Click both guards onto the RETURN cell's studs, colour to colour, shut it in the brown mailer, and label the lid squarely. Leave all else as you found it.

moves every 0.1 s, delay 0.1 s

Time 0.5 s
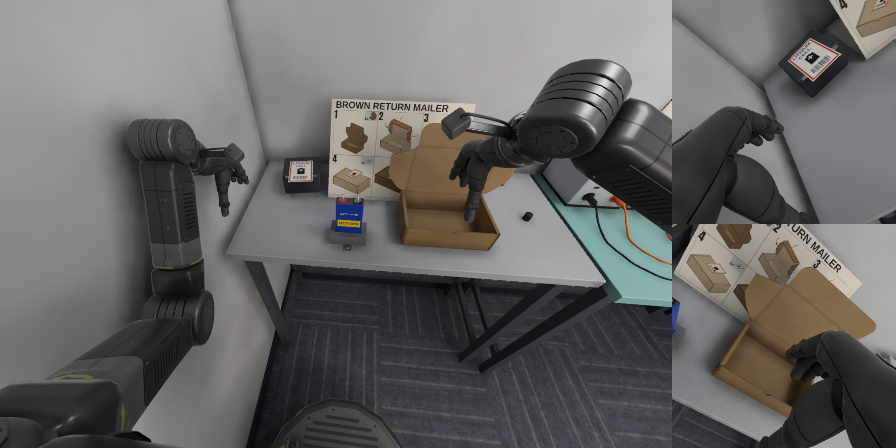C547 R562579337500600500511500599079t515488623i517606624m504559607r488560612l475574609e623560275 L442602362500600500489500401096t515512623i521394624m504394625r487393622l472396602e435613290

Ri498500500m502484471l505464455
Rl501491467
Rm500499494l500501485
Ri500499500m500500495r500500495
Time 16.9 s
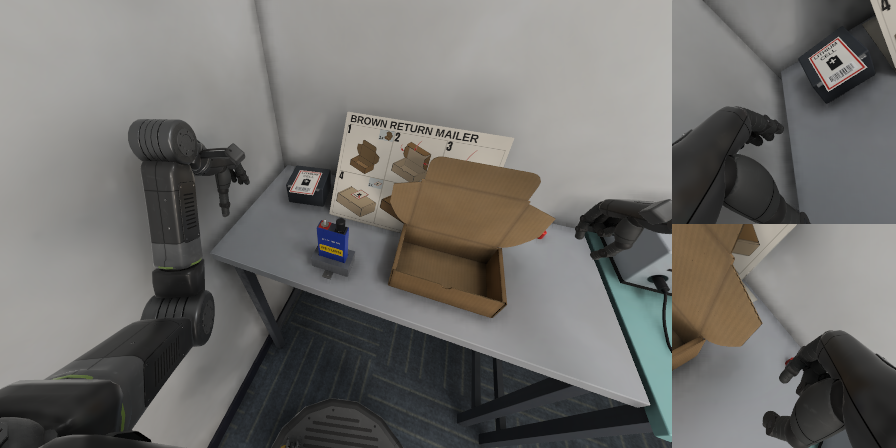C547 R634605330500600500504500600020t515522624i515572626m507543574r490540566l479539560e642561228 L442602362500600500489500401096t515512623i521394624m504394625r487393622l472396602e434614291

R519526545500505499500
R519525547500505499500
R518527547500505499500
R518526546501505499500
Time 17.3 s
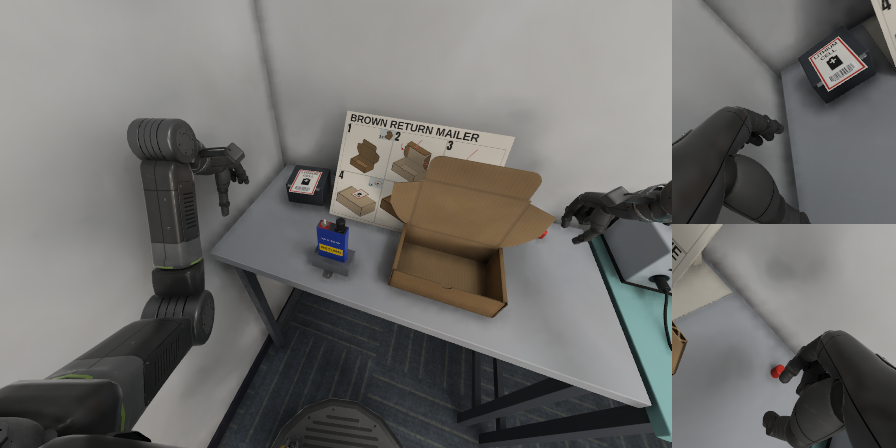C547 R642616349500600499511501599020t515522624i515572626m507543574r490540566l479539560e637570247 L442602362500600500490500401096t515512623i521394624m504394625r487393622l472396602e434613291

R518526546501505499500
R517523544501505499500
R509515528
R502504511
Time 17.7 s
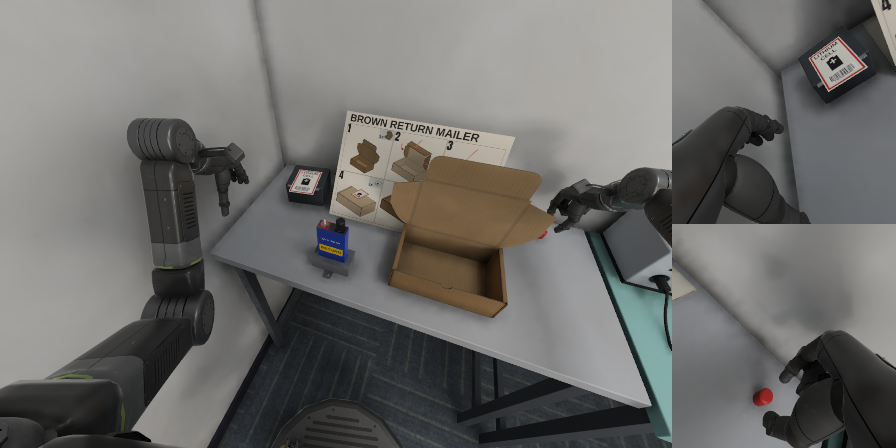C548 R649626365500600499517501599020t515522624i515572626m507543574r490540566l479539560e627575265 L442602362500600500490500401096t515512623i521394624m504394625r487393622l472396602e434613290

hold
hold
hold
hold
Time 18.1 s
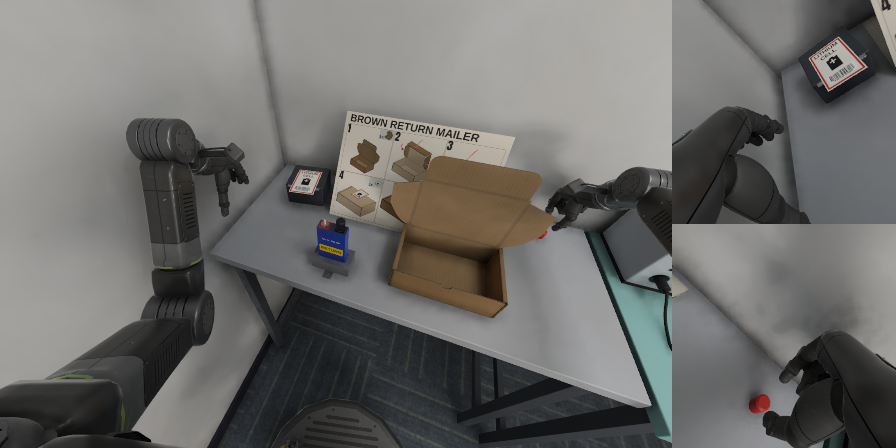C547 R649626365501600500517500599020t515522624i515572626m507543574r490540566l479539560e627575266 L442602362500600500490500401096t515512623i521394624m504394625r487393622l472396602e434613291

R497499501
R496498501
hold
hold
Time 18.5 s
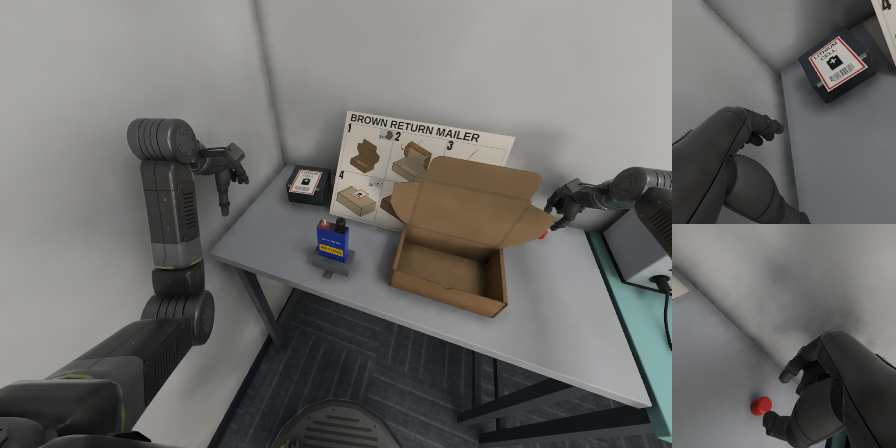C548 R649626366501600500517500599020t515522624i515572626m507543574r490540566l479539560e627575266 L442602362500600500489500401096t515512623i521394624m504394625r487393622l472396602e434613290

hold
R503506498500501501500
R506515498
R505523499
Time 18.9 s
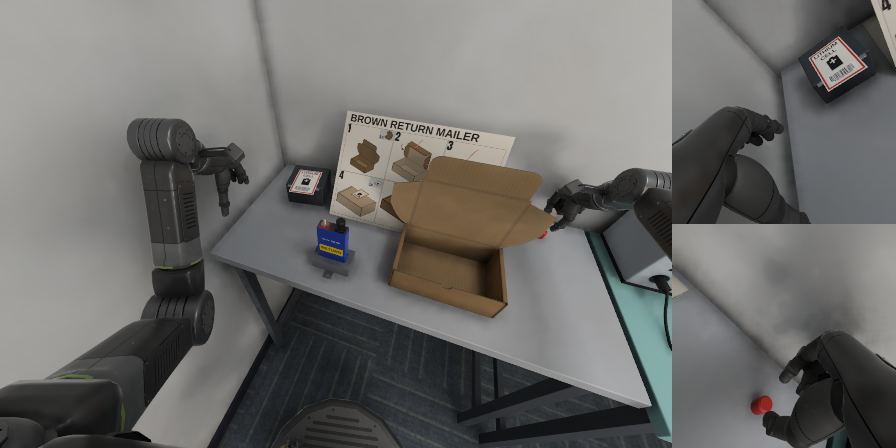C547 R650629365500600500518500598020t515522624i515572626m507543574r490540566l479539560e626577267 L442602362500600500489500401096t515512623i521394624m504394625r487393622l472396602e434613291

R502524499
R499516499
R499504499
R499498499
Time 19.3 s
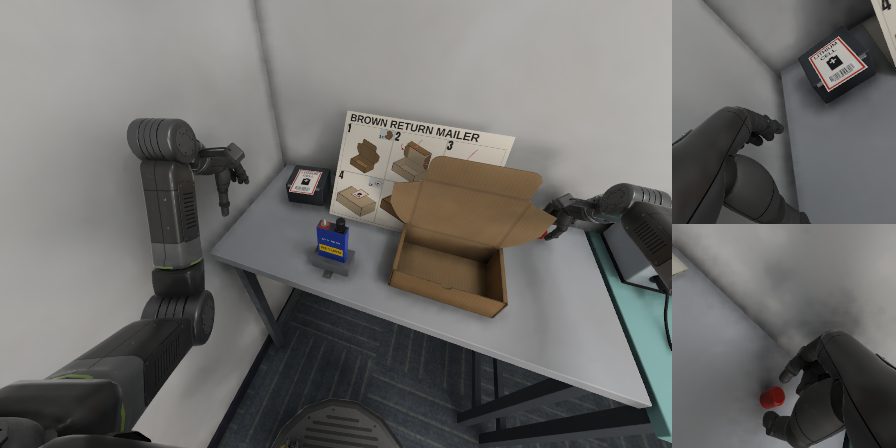C548 R651636365500600500518500598020t515522624i515572626m507543574r490540566l479539560e624579268 L442602362500600500489500401096t515512623i521394624m504394625r487393622l472396602e434613290

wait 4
R500498499
hold
hold
hold
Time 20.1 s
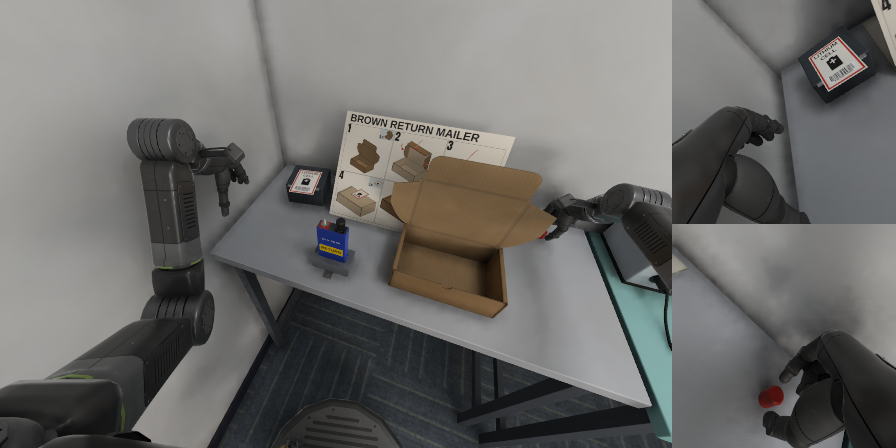C547 R651636365500600500518500598020t515522624i515572626m507543574r490540566l479539560e624579268 L442602362500600500489500401096t515512623i521394624m504394625r487393622l472396602e434613290

R498498499
R497500500t500502500i500496500
R498503500t500504500i500494500
R498506499t500504500i500494500
Rt499504500i500494500
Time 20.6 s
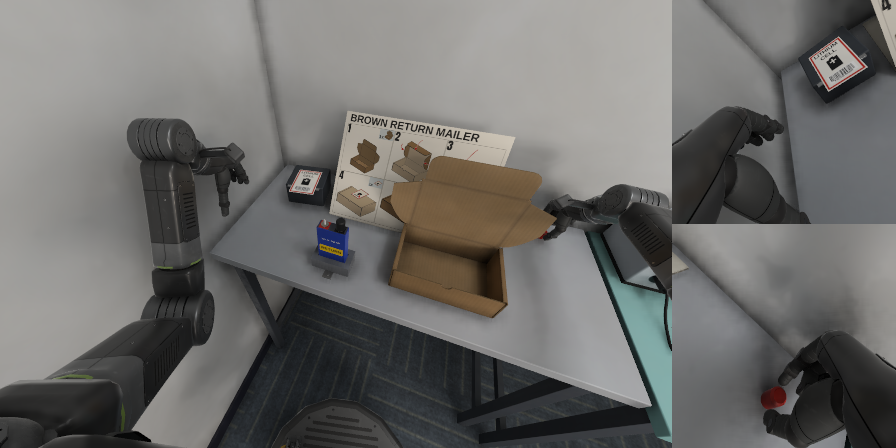C547 R651638365500600500518500598015t515525624i515567626m507543574r490540566l479539560e624580268 L442602362500600500489500401096t515512623i521394624m504394625r487393622l472396602e434613290

Rt500504500i501494500
R499498499t500504500i501494500
Rt500504500i501494500
Rt500500499i500498499
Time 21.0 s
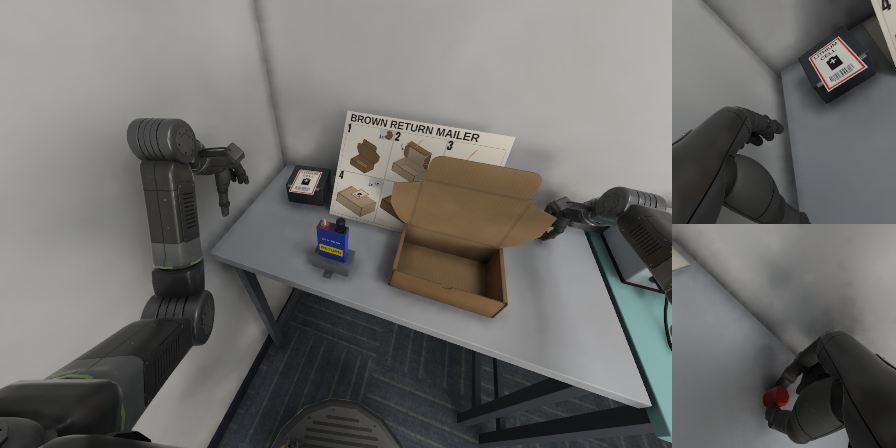C547 R650638365500600500518500598008t515529624i516561626m507543574r490540566l479539560e624580268 L442602362500600500489500401096t515512623i521394624m504394625r487393622l472396602e434613290

Rt500504499i500494498m500500499r500500499l500500499
Rt501509498i501491497m500500497r500500497l500500497
R498495499t501512497i502489496
R496479494500499500500m500500497r500500497l501500497
